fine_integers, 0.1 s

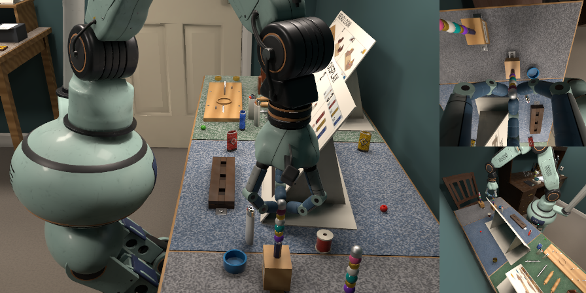R 168 -478 151, 0 0 -100, -57 82 0, 17, tips 0 -17 131, 15 7 132, -13 9 131. Base. Camera -106 -951 548, 30 83 -47, 94 -34 0
16816,-47844,15083,9359,-29970,-27,1741,0,-1705,13112,1535,691,13159,-1333,926,13139,0,0,0

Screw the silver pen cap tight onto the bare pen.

16832,-47838,15093,14085,-28136,61,1894,0,-1794,13109,1627,727,13165,-1326,918,13120,-7,2,0
